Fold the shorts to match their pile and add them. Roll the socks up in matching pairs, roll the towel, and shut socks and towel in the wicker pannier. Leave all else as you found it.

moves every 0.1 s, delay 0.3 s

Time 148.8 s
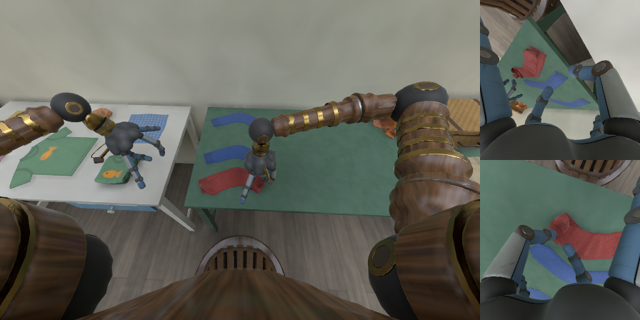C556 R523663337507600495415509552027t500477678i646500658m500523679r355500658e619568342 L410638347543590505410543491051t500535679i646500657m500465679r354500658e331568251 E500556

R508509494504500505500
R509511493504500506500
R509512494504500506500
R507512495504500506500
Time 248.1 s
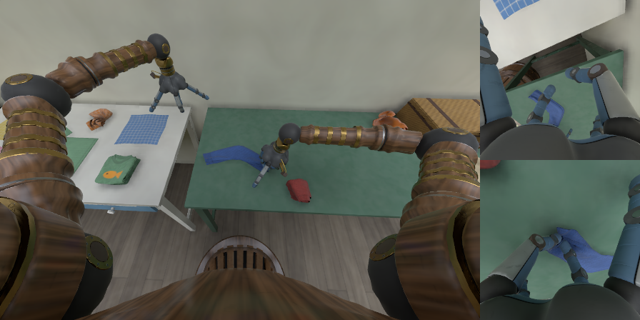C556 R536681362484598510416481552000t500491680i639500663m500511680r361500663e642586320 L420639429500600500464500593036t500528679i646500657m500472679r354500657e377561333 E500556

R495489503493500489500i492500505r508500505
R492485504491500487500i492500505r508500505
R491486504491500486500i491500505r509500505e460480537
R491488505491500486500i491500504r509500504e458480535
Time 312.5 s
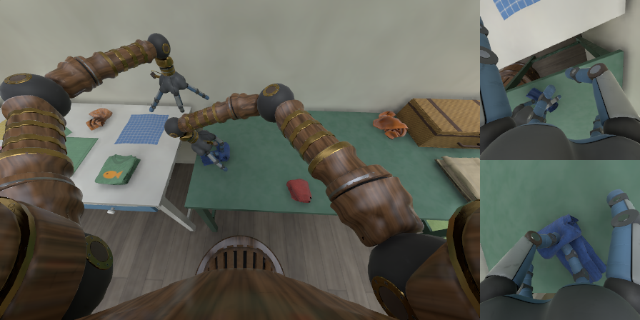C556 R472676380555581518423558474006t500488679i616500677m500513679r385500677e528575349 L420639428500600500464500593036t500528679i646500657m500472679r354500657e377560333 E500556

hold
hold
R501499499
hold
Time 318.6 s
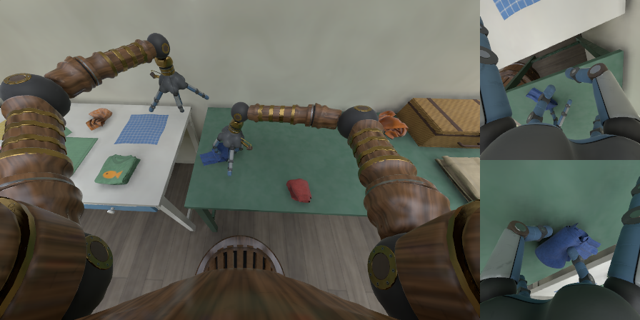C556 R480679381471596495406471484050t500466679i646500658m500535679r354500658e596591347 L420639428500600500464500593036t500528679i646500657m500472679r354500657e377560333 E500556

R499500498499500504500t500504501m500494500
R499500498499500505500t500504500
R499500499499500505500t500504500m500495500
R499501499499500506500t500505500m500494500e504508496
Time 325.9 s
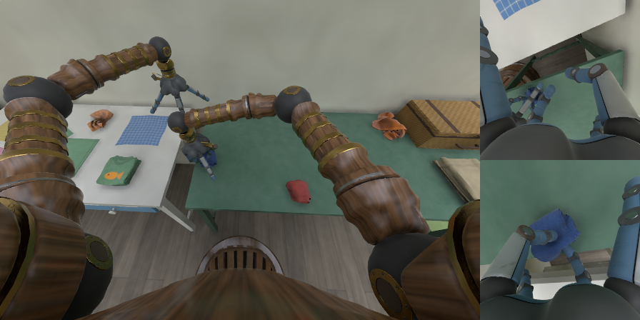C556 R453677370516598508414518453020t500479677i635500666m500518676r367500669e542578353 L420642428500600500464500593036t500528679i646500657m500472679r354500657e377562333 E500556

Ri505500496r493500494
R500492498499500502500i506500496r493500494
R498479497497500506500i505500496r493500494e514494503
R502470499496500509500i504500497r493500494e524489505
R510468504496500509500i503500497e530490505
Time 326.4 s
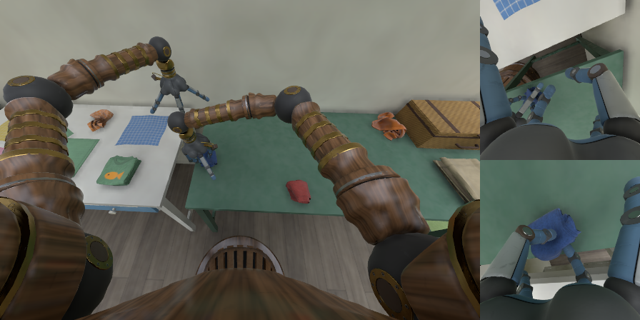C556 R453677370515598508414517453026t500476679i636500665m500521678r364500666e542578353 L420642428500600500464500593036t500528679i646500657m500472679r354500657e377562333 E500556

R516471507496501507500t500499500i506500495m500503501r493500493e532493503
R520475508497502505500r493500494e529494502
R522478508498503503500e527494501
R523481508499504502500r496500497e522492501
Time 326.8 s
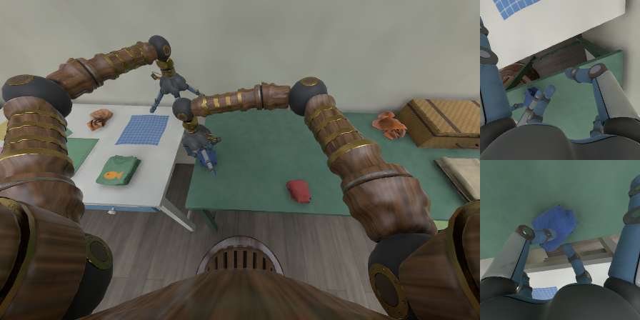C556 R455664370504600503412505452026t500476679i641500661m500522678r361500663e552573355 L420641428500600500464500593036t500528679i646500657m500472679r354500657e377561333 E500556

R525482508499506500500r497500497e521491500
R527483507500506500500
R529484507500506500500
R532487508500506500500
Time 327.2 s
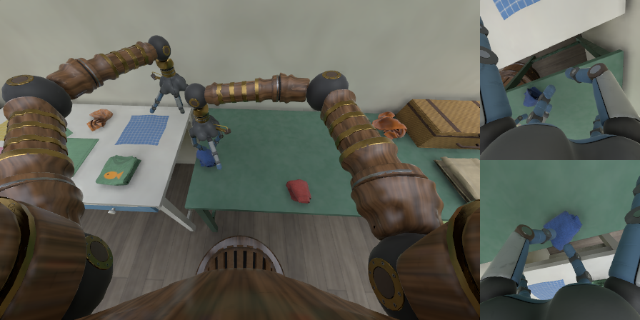C556 R463655374500600501410500457029t500475679i646500658m500524679r356500659e564569356 L420641428500600500464500593036t500528679i646500657m500472679r354500657e377561333 E500556

R534489508500506500500e525495497
R536492508499506499500e526493496
R529494506499504499500
R514497502500502500500
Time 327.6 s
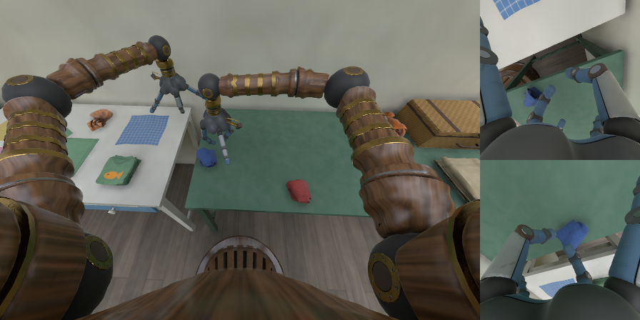C556 R474649378499600501406500465029t500475679i646500658m500524679r354500657e576566355 L420641428500600500464500593036t500528679i646500657m500472679r354500657e377561333 E500556

hold
R500500499
hold
hold
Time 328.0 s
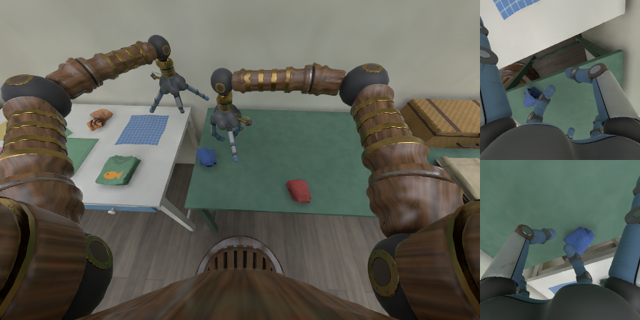C556 R485647381499600500404500471029t500475679i646500658m500524679r354500657e585563353 L420640428500600500464500593036t500528679i646500657m500472679r354500657e376561332 E500556

hold
R502499499
hold
hold
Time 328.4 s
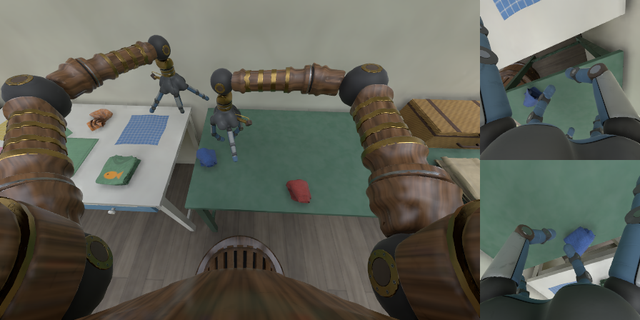C556 R485647381500600500404500471029t500475679i646500658m500524679r354500657e586563353 L420641428500600500464500593036t500528679i646500657m500472679r354500657e377561332 E500556

hold
B500499500
B500495500
R502499499 B500488500
B500482500
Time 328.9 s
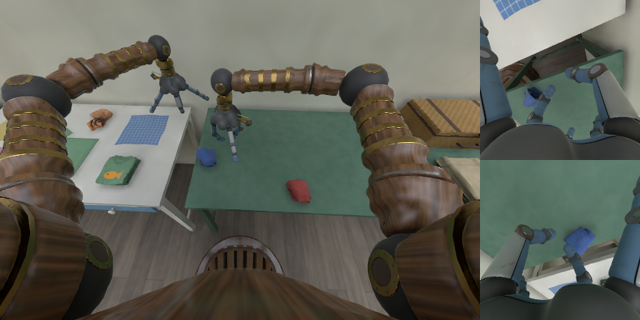C556 R485647381500600500404500471029t500475679i646500658m500524679r354500657e586563353 L420641428500600500464500593036t500528679i646500657m500472679r354500657e377561333 E500556

B500476499
B500470499
B500465500
B500460500
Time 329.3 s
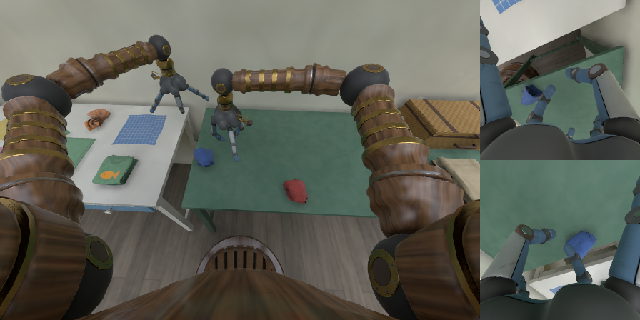C556 R486647381500600500404500471029t500475679i646500658m500524679r354500657e586563353 L421641428501600500464500593036t500528679i646500657m500472679r354500657e376561333 E500556

B499455499
B499450499
B500446499
B500442498
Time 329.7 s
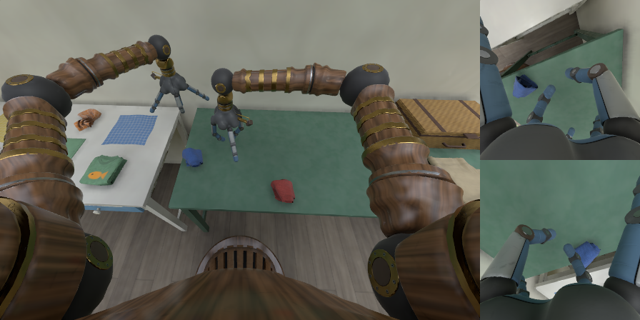C556 R486647381500600500404500471029t500475679i646500658m500524679r354500657e584563353 L420641428501600500464500593036t500528679i646500657m500472679r354500657e375561333 E500556

B499438498
B499435499
B500433499
B500431499
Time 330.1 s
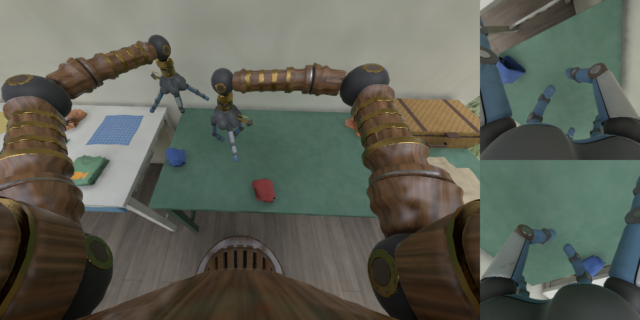C556 R486647381500600500404500471029t500475679i646500658m500524679r354500657e587563353 L420640428501600500464500593036t500528679i646500657m500472679r354500657e377561333 E500556

B499429498
B499427498
B500426498
B500426499
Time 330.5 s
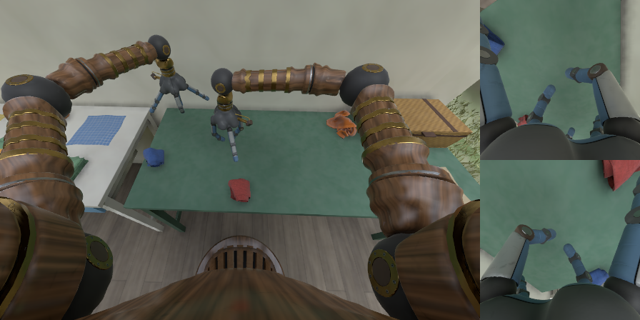C556 R486647381500600500404500471029t500475679i646500658m500524679r354500657e582563353 L420641428500600500464500593036t500528679i646500657m500472679r354500657e373561333 E500556

B499427499
B499428499
B500429498
B500431498
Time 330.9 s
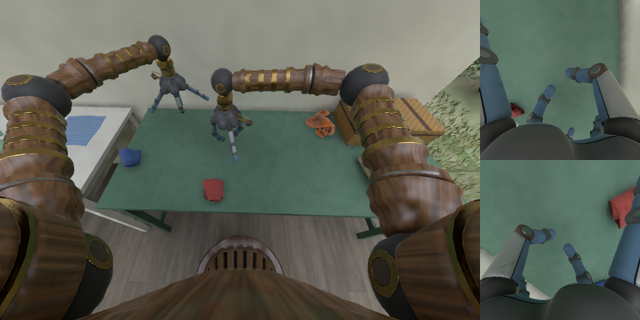C556 R485647381500600500404500471029t500475679i646500658m500524679r354500657e582563353 L420640428500600500464500593036t500528679i646500657m500472679r354500657e373561332 E500556

B500433499
B499436499
B499439499
B499443499
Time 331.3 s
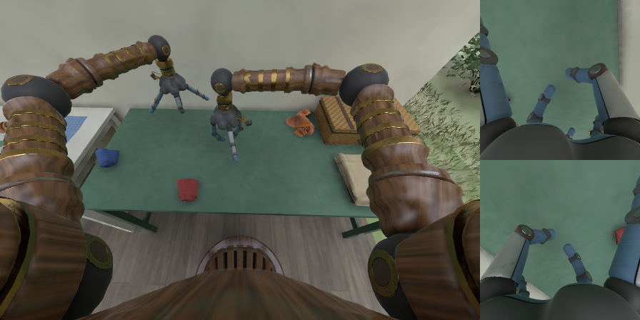C556 R485647381500600500404500471029t500475679i646500658m500524679r354500657e582563353 L420640428500600500464500593036t500528679i646500657m500472679r354500657e373561332 E500556

B500447499
B500451499
B500456499
B500461499
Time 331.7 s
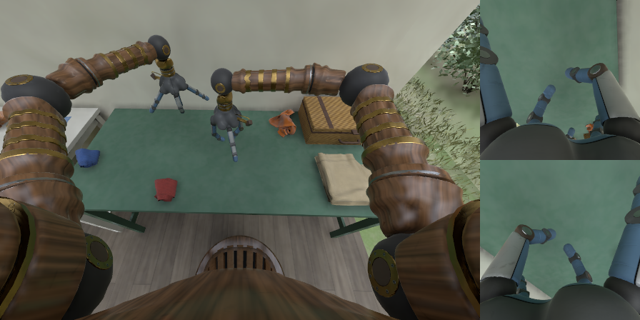C556 R485647381500600500404500471029t500475679i646500658m500524679r354500657e585563354 L420640428500600500464500593036t500528679i646500657m500472679r354500657e376561333 E500556

B500467499
B500472500
B499478500
B500483500
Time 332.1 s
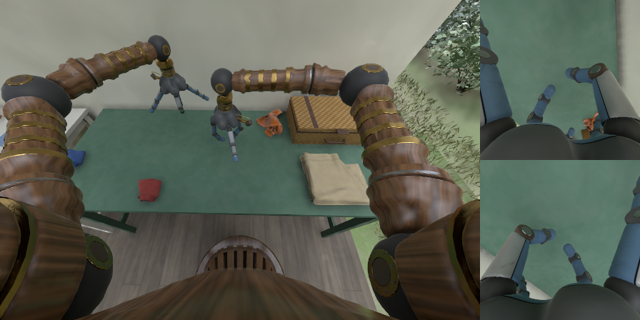C556 R485647381500600500404500471029t500475679i646500658m500524679r354500657e583563353 L420640428500600500464500593036t500528679i646500657m500472679r354500657e374561332 E500556

B500490499
B500496500
hold
hold
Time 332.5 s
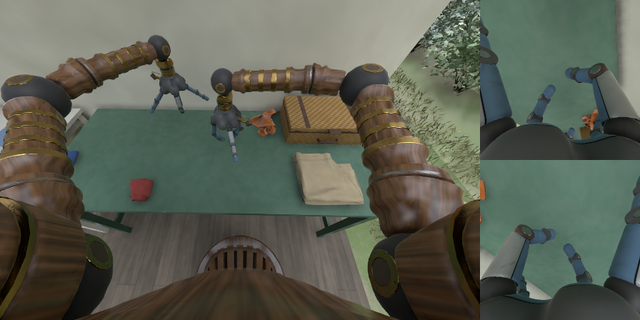C556 R485647381500600500404500471029t500475679i646500658m500524679r354500657e585563354 L420640428500600500464500593036t500528679i646500657m500472679r354500657e376561333 E500556

hold
hold
hold
hold
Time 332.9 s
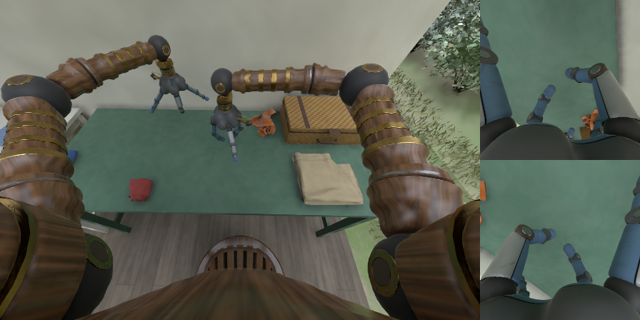C556 R485647381500600500404500471029t500475679i646500658m500524679r354500657e586563353 L420641428500600500464500593036t500528679i646500657m500472679r354500657e377561332 E500556

hold
hold
R508502512501497499500t500498500m500503500
R515505525502494497500t500492500m500508500
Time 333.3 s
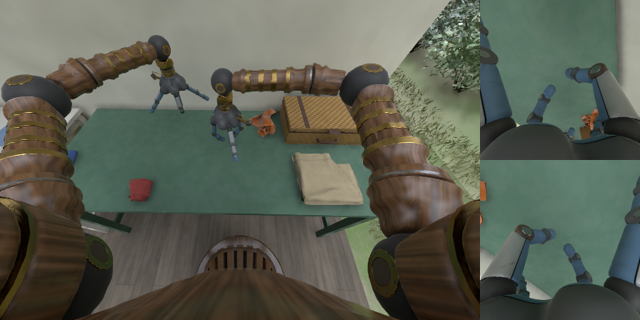C556 R485647381500600500404500471029t500475679i646500658m500524679r354500657e586563353 L420640428500600500464500593036t500528679i646500657m500472679r354500657e377561333 E500556

R518507530502493497500t500487500m500513500
R517507529502493497500e496500501
R517507529502493497500
R516506530502492497500
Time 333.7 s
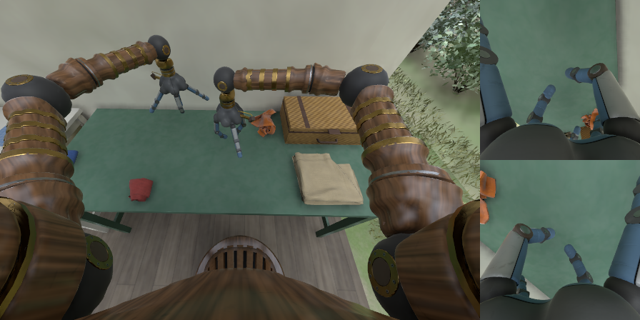C556 R489648388502600502406503465038t500471679i646500658m500529679r354500657e586563354 L420640428500600500464500593036t500528679i646500657m500472679r354500657e377561333 E500556

R517506530502492497500
R517506529503493496500
R517507529503493496500e490500502
R517507529503493497500
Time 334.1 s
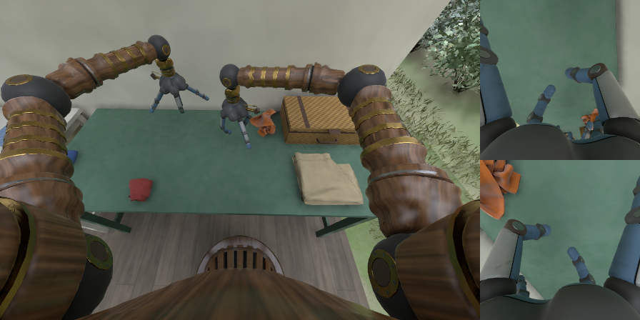C556 R496652402506600504411508454056t500462679i646500658m500538679r354500657e585564354 L420640428500600500464500593036t500528679i646500657m500472679r354500657e377561332 E500556

R517506529503493497500
R517507529502493497500
R517506529502493497500
R517506529503493497500
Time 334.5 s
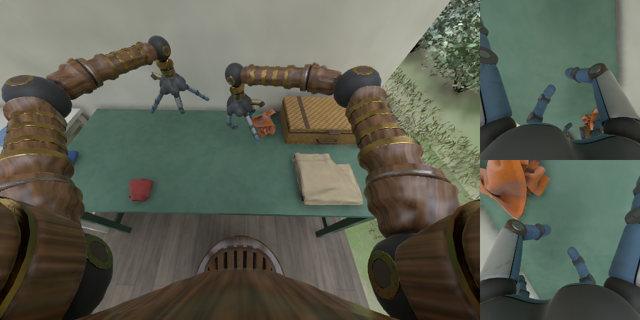C556 R503656416511599508417514445056t500462679i646500658m500538679r354500657e583565354 L420641428500600500464500593036t500528679i646500657m500472679r354500657e377561332 E500556

R516506529503493497500e486505502
R515506527503493497500e484504503
R510503517
hold
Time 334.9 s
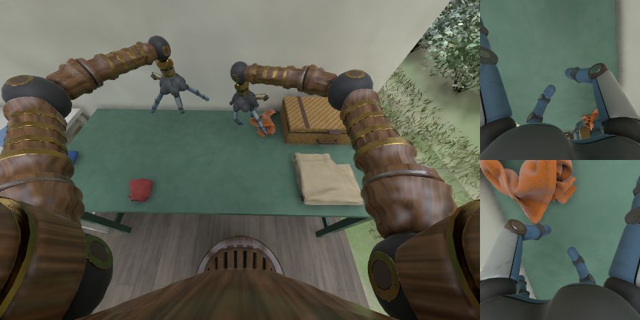C556 R510659429514598512425519437056t500462679i646500658m500538679r354500657e579568354 L420641428500600500464500593036t500528679i646500657m500472679r354500657e377561332 E500556

R501498499501500500500
R501498498
R501499499501499500500t500502500m500497500
R502500502500493500500t500508500m500495500
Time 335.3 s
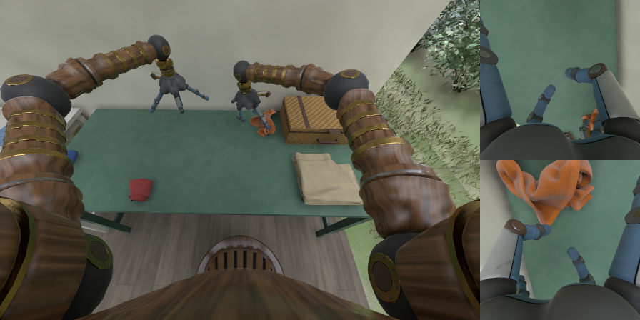C556 R513660436516598514428521434056t500462679i646500658m500538679r354500657e577567355 L420640428500600500464500593036t500528679i646500657m500472679r354500657e377561332 E500556

R504500505500487500500t500510500m500495500
R505501506500484500500t500505500m500495500
R505502506500484500500t500503500m500495500
R505502506500484501500m500498500
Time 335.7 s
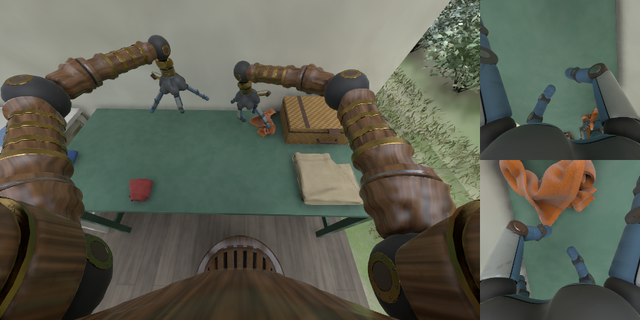C556 R513660436515598515431522431051t500465679i646500658m500536679r354500657e577568355 L420640428500600500464500593036t500528679i646500657m500472679r354500657e377561332 E500556

R505502506500484501500t500505498i498500502m500495497r503500503
R505504505500484500500t500501500i501500500m500498500r500500501e501504499
R505504505500484500500t500502499i499500501m500496499r501500501e499503500
R505503506500485501500t500503499i496500503m500493498r503500502
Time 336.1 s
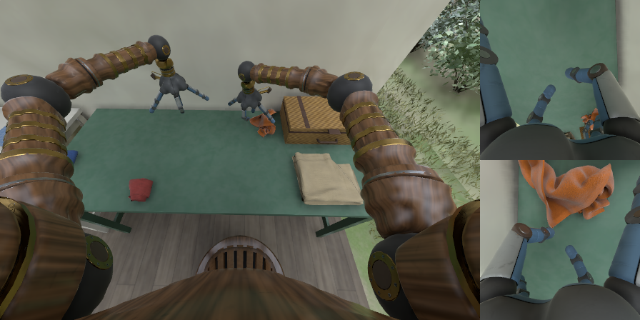C556 R515661440510598518453521414039t500472679i646500658m500530679r354500657e580569354 L420641428500600500464500593036t500528679i646500657m500472679r354500657e377561332 E500556

R505504506500485501500t500499501i500500499m500500501r499500499
R506505506500484500500i505500496r496500496
R506504506500484500500r497500497
R505505506500484500500i505500496r495500496
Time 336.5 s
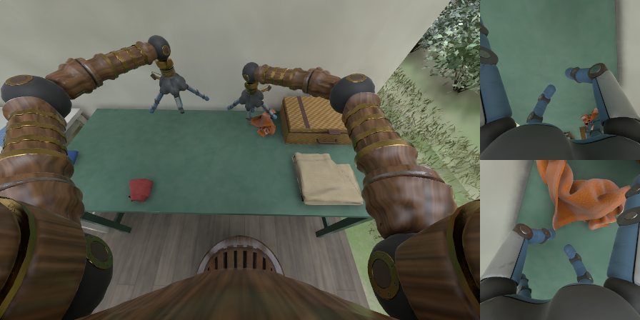C556 R516663443506598520472521406032t500474678i643500661m500526678r357500660e582570354 L420641428500600500464500593036t500528679i646500657m500472679r354500657e377561332 E500556

R505506506500484500500i504500497r497500497
R505507506500484501500i501500498r497500497
R506507506500485501500r496500496e494509501
R505508504500486500500i501500499
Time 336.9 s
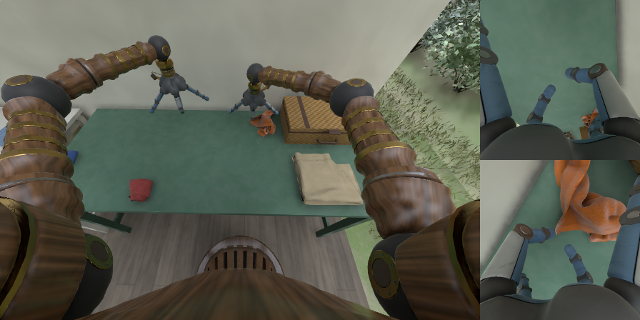C556 R518666447501598520499520402035t500473679i645500659m500527679r358500661e583573353 L420641428500600500464500593036t500528679i646500657m500472679r354500657e376561332 E500556

R503509502500488500500i503500497r495500496
R502512500500493500500i503500497r495500496
R502515500500497500500i505500496r496500496
R501516499i503500497r499500499
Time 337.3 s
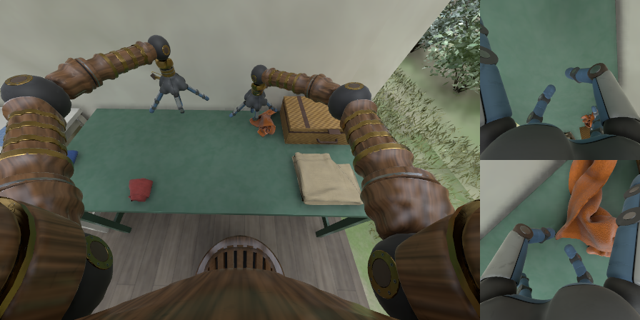C556 R520670449496598519521519404035t500473679i642500661m500527679r358500661e583576353 L420641428500600500464500593036t500528679i646500657m500472679r354500657e376561332 E500556

R501516499r498500498
R502510499500501500500i504500496
R501503498i503500497
Ri503500497
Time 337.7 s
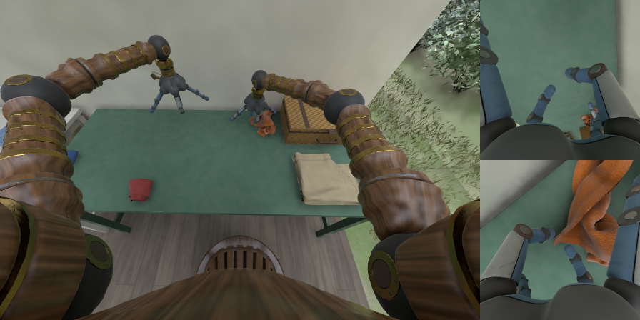C556 R520677450495598518526519405035t500473679i642500661m500527679r356500660e581580353 L420641428500600500464500593036t500528679i646500657m500472679r354500657e376561332 E500556

Ri503500497
Ri503500497
Ri503500497
Rt500505500i506500494m500495500r498500498
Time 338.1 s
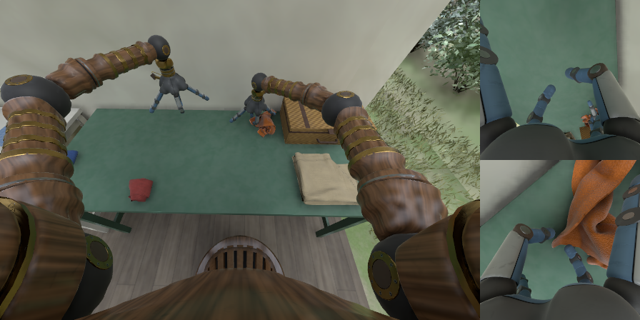C556 R520679449496598518525518405035t500473679i641500662m500527679r356500659e581582353 L420641428500600500464500593036t500528679i646500657m500472679r354500657e376561332 E500556

R501499499499500500500i507500494
Rt500506500m500494500
R501500498499500500500t500505500m500494500
Rt500505500m500494500
R501500498499500500500t500506500m500494500
Rt500506499m500494499
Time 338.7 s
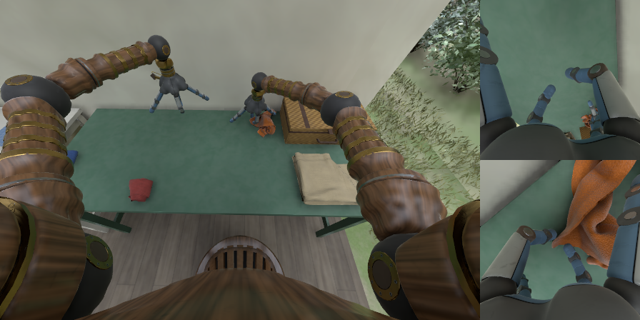C556 R520679450496598517525517405026t500478679i643500660m500523679r357500660e580582353 L420641428500600500464500593036t500528679i646500657m500472679r354500657e376561332 E500556

R501500498499500500500t500506499m500494499
Rt500505500m500494500
R501500499499500499500t500504500m500495500
Rt500504501m500494500
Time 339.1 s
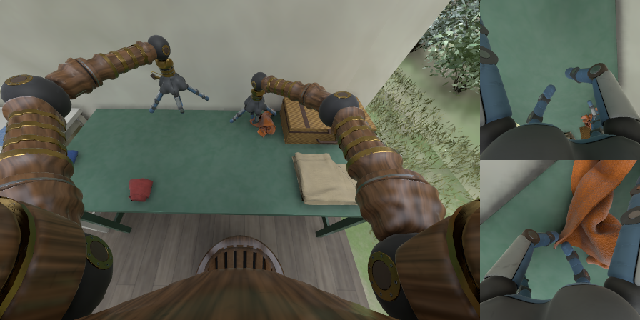C556 R520679449496599515525516404012t500485679i646500658m500516679r357500660e579583353 L420641428500600500464500593036t500528679i646500657m500472679r354500657e376561332 E500556

R501500498499500500500t500505500m500493500
R501500498499500500500t500506499m500492501
R501500498499500500500t500509500m500490499
R501499498499500500500t500510495i499500501m500487493r498500498
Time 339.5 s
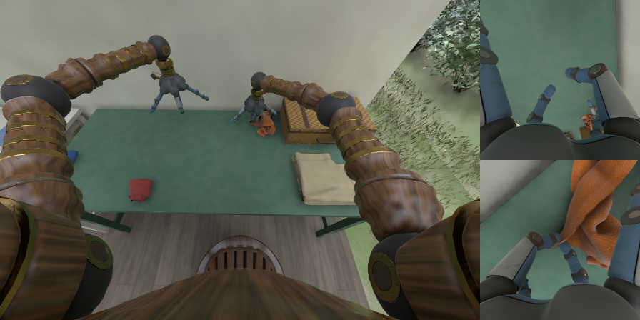C556 R520680449497599514525514404003t500489679i646500658m500511680r357500660e577583353 L420641428500600500464500593036t500528679i646500657m500472679r354500657e376561332 E500556

R501499498499500500500t500516490i496500504m500475487r502500501
Rt500520486i491500507m500466481r506500505
Ri491500507r508500506
Ri492500506r506500504
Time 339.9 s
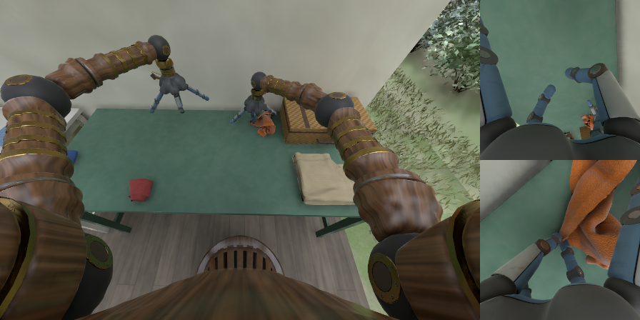C556 R520680449497599512525513404001t500492683i646500658m500512685r357500660e575583353 L420641428500600500464500593036t500528679i646500657m500472679r354500657e377561332 E500556

Rt500522487i492500506r504500503
Ri492500505r501500501
Ri492500505
Ri492500505
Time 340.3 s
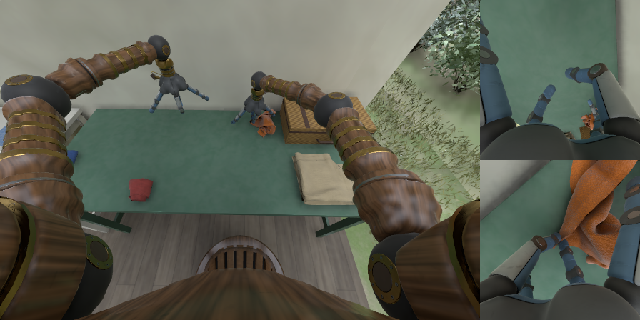C556 R520680449497599512525512404000t500490682i636500665m500508683r369500670e575584353 L420641428500600500464500593036t500528679i646500657m500472679r354500657e377561332 E500556

Ri492500505
Ri493500504r501500500
Ri496500502
Rr501500500
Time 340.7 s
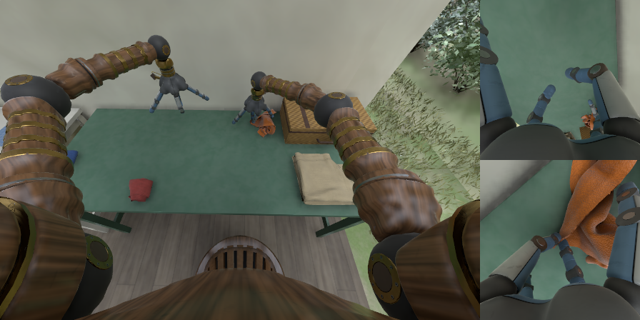C556 R520680449497599512525512404000t500490682i627500672m500508683r370500671e575584353 L420641428500600500464500593036t500528679i646500657m500472679r354500657e377561332 E500556

Ri498500501r505500503
R500496497500501500500i498500501r507500504
R499484493500504500500e500491502
R497471490500508500500e507483501
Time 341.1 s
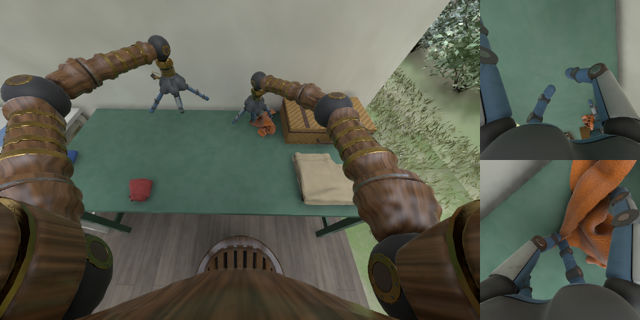C556 R520680449497599512525512404000t500490682i620500675m500508683r372500671e575584353 L420641428500600500464500593036t500528679i646500657m500472679r354500657e377561332 E500556

R496465488500510500500i499500500r503500501e508481501
R496465487500510500500e505482502
R496466487499510500500i499500500r503500501e504482500
R496466486499510501500i498500501r503500501e504483501
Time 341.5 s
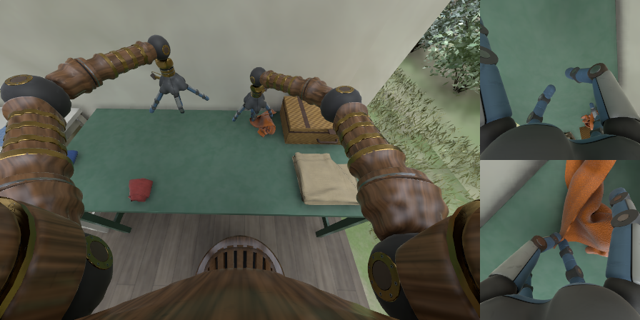C556 R519672446498599512517512402000t500490682i619500676m500508683r378500675e578579353 L420640428500600500464500593036t500528679i646500657m500472679r354500657e377561332 E500556

R496467485499511501500r504500501e503483501
R496466485499513500500
R496466484498515500500
R495467484498516501500
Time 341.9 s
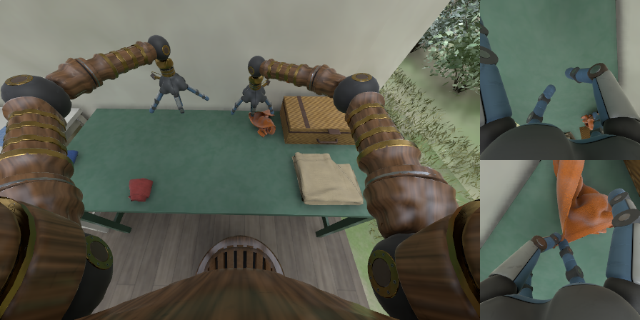C556 R517658441500599512502512401000t500490682i617500677m500508683r383500676e584569353 L420641428500600500464500593036t500528679i646500657m500472679r354500657e377561332 E500556

R495467483498516501500e500483499
R496466482498515501500e500481499
R496466482498515501500e498484500
R496466482498516501500e497484500
